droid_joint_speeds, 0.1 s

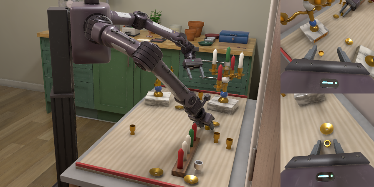R joints 74 56 -121 81 -1 7 -101, 591 -263 32, 55 45 -71, 63 -78 0, 42. L joints 84 31 -114 49 -28 52 -129, 663 148 151, 9 -75 -66, -99 -12 0, 70. Torso joints 759. Base. Camera 31 -1648 729, 15 93 -34, 99 -16 1

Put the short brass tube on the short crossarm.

[0.00, -0.01, 0.01, -0.03, -0.01, 0.03, 0.01, 0.87, 0.00, 0.00, 0.00, -0.01, 0.00, 0.00, 0.00, 0.37, 0.000, 0.000, 0.000, 0.00]
